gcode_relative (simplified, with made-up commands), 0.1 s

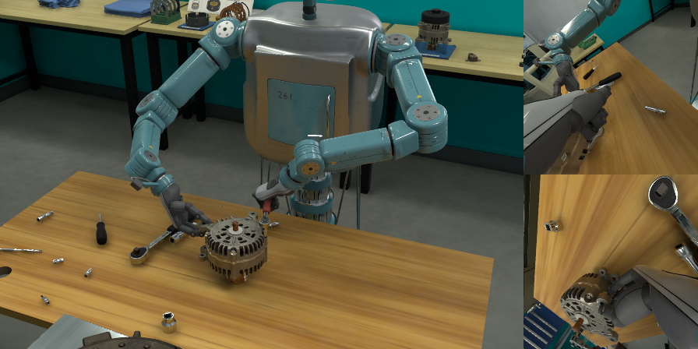R 563 -92 130, 13 99 1, 0 1 -100, 7, tips 19 38 123, 22 67 126, 4 53 121. L 435 36 100, -15 5 -99, -20 98 8, 0, tips 54 -100 78, 24 -43 57, 5 -40 54. Base. Camera 1671 512 958, -81 -33 -48, -38 93 -1

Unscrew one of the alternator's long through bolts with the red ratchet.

T1 G91 G1 X0.0 Y0.0 Z0.0 A0.0 B0.0 C0.0 S0.4
T2 G91 G1 X2.1 Y-5.9 Z-0.1 A0.0 B-0.1 C2.9 S0.0
